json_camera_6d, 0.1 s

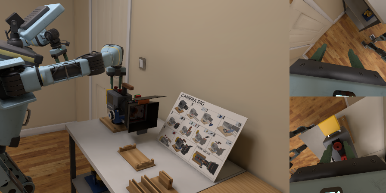R -177 -60 1470, -6 96 29, 94 -4 34, 37. L -557 -220 1653, 22 87 44, -36 50 -79, 70. Base. Camera 1474, 6 -95 -29
{"right": {"position": [-0.177, -0.060, 1.470], "rotation": [-0.335, -0.288, 0.897, 0.940, -0.044, 0.337], "gripper": 0.037}, "left": {"position": [-0.557, -0.220, 1.653], "rotation": [0.905, -0.014, -0.426, -0.364, 0.496, -0.788], "gripper": 0.070}, "base": [0.000, 0.000, 0.000]}

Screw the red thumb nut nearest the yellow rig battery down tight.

{"right": {"position": [-0.177, -0.060, 1.470], "rotation": [-0.731, -0.235, 0.640, 0.680, -0.175, 0.712], "gripper": 0.037}, "left": {"position": [-0.557, -0.220, 1.653], "rotation": [0.905, -0.014, -0.426, -0.363, 0.496, -0.788], "gripper": 0.070}, "base": [0.000, 0.000, 0.000]}
